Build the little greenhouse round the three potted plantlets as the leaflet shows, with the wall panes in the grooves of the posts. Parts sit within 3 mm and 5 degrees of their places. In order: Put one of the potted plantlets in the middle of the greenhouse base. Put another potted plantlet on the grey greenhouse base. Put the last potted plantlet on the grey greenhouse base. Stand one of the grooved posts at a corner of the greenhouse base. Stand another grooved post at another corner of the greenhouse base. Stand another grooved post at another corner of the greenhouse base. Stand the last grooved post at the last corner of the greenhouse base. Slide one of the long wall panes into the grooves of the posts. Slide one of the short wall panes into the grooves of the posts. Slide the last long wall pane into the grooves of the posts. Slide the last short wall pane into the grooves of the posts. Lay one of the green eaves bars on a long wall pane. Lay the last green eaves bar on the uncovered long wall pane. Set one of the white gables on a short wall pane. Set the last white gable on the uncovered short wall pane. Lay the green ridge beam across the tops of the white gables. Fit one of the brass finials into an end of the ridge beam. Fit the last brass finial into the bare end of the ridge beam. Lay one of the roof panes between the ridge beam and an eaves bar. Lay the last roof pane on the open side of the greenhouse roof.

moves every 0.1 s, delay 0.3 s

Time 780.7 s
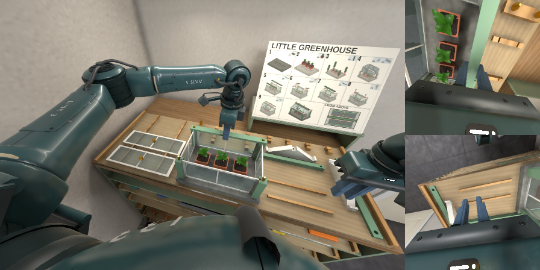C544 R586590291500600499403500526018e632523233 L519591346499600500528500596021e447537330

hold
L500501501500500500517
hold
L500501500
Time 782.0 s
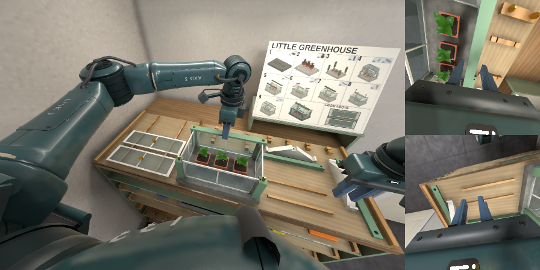C544 R590591290500600499403500526029e633525230 L519587346499600501529499596038e446535330

R543523491 L445496522500534500500
R540521491 L444497522500535500500
R531517493 L444500521500535501500
R521511496 L445503521500535501500
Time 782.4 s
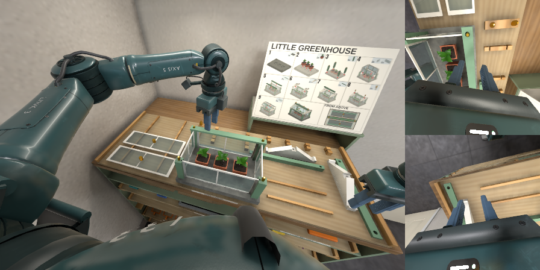C544 R607601286499600499403499526038e634533218 L503583352499600500560500580038e432533329

R511506498 L445507521500535500500
L445510522500535500500
L445511521500535501500
L449511520500533501500
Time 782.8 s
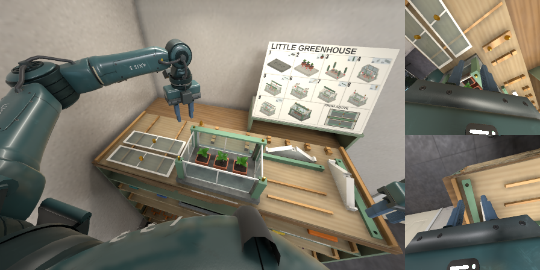C544 R621609283499600499403499525038e633537212 L478583361499600500592501540038e415534324

L459509516500526501500e485501490
L471507511500519500500e490498493
L485503506500510500500e495500497
Re501501499 Le498501500
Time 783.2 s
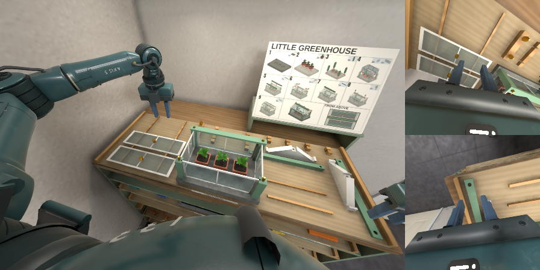C544 R622609283500600499403500526038e633538212 L455587370499600500599501490038e403537317

hold
hold
hold
hold
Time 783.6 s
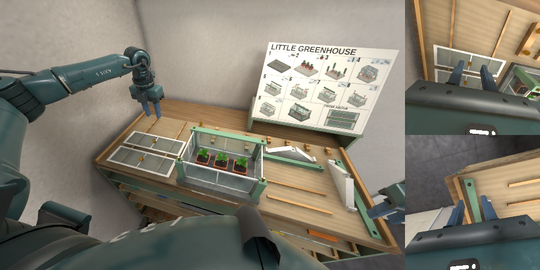C544 R622609283500600499403500526038e634538212 L447589373499600499596501473038e400538315

R500507500
R501515500501501501500
R501520499
R500520499
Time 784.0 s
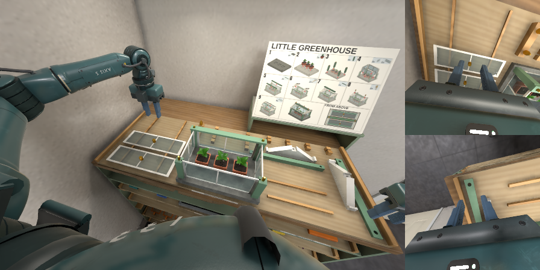C544 R622609283500600499403500526038e633538212 L447589373499600500596501473038e400537315

R500517500
R500515500
R500516500
hold
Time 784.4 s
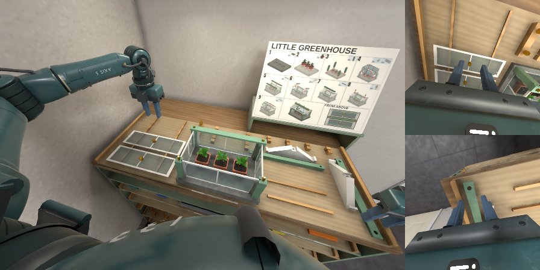C544 R622616283499600500404499526038e634538213 L447589373499600500596501473038e400537315

hold
hold
R500508500
R500500500
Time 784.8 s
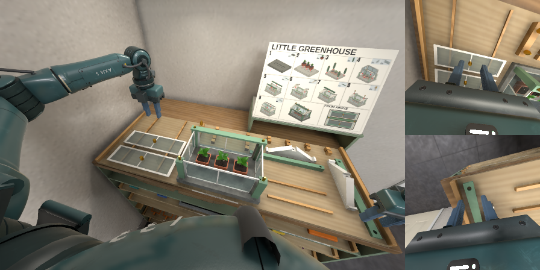C544 R623616283501600499404502527038e635538214 L447589373499600500596501473038e401537316

R500493500
R500488500
R500490500
hold
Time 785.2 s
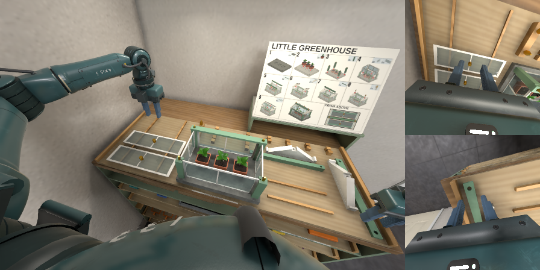C544 R622616283500600499404501527038e634538213 L447589373499600500596501473038e400537315

hold
hold
R499492500500499500500
R499485501
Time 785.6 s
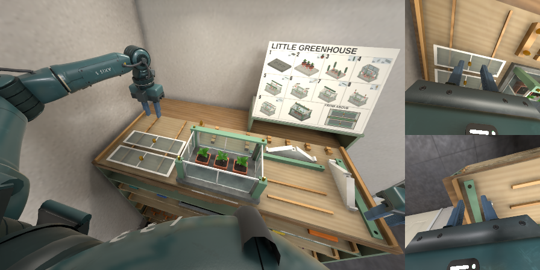C544 R622613283499600500404499527038e633538211 L447589373499600500596501473038e400537315

R499489501
hold
R500500500499500500500
hold
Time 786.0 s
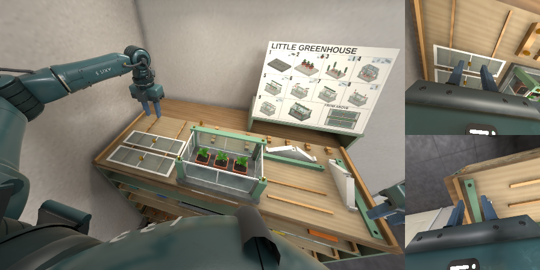C544 R622610283499600500403499526038e633538211 L447589373499600500596501473038e400537315

hold
R500508499
R500516499
R500520500
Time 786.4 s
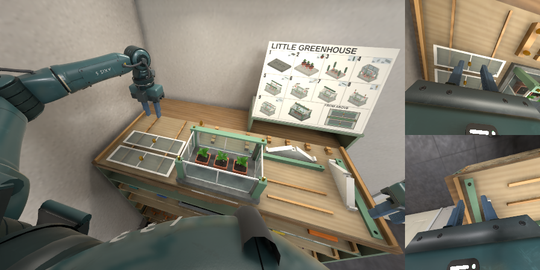C544 R622609283499600499403499526038e633538211 L447589373499600500596501473038e400537315

R500521500
R501518500
R500515500
hold
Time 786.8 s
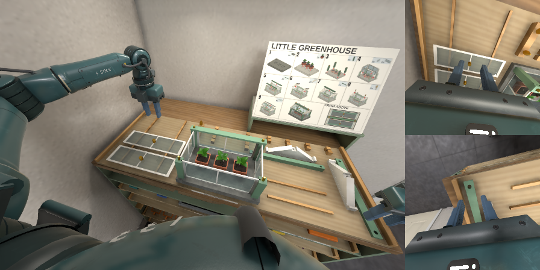C544 R622614283499600499403499526038e634538212 L447589373499600500596501473038e400537315

R501515499
R501515499501500502500
hold
hold
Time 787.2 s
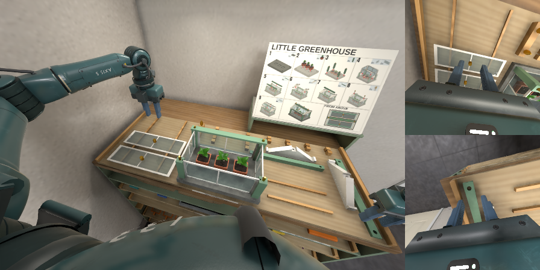C544 R623616284501600499403501526038e635538215 L447589373499600500596501473038e401537316

R501508500
R501500500
R501493500
R500487500
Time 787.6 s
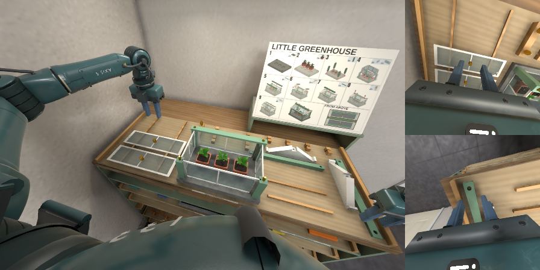C544 R623616284502600499403502526038e635538214 L447589373499600500596501473038e401537316

R499489500
hold
hold
R503495510501500500490
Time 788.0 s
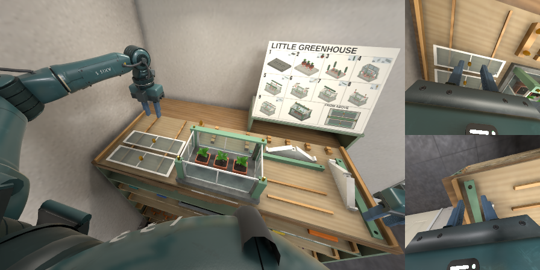C544 R622613283500600500403500526038e633538212 L447589373499600500596501473038e400537315

R506488521503500499500
R509482534504500499500
R512480544505500499500
R514483551507500498500
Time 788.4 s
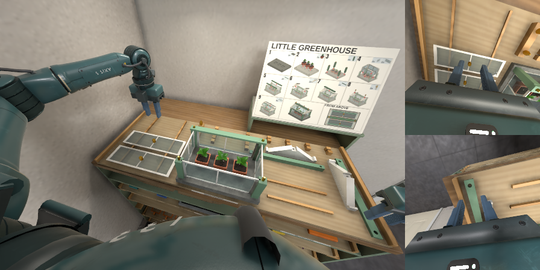C544 R623612285499600500403499526033e634538213 L447589373499600500596501473038e400537315

R515488553507500498500e498489537
R515495555507500498500e495490542
R515501556508500497500e493494543
R515509554508500497500
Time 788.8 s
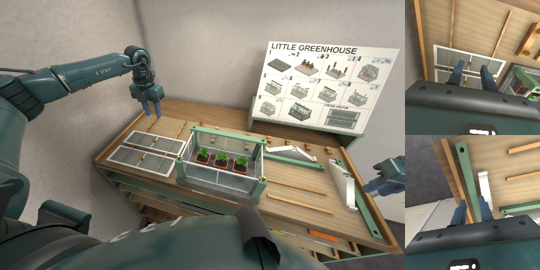C544 R628604302501600508403499526028e634534225 L447589373499600500596501473038e400537315

R514513549507500498500
R511514538506500499500
R507511527504500499500
R504506514
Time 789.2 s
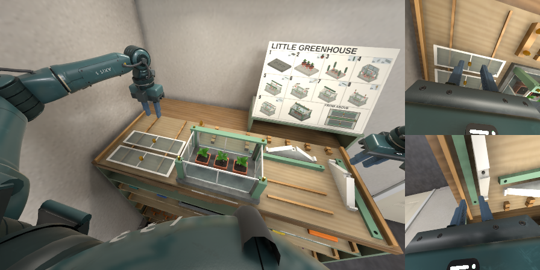C544 R634604326505598518403500526028e631532243 L447589373499600500596501473038e400537315

R501502504501500499500
hold
hold
R501508500
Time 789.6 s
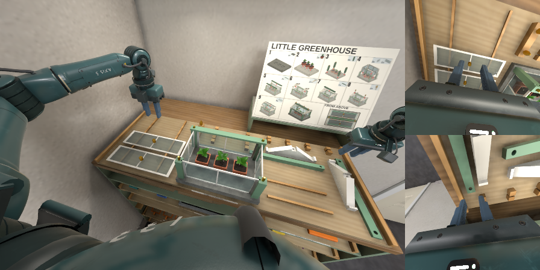C544 R638609338506597523403499526028e627535254 L447589373499600500596501473038e400537315

R501515500
R500520500
R500521500
R500518499500500499500
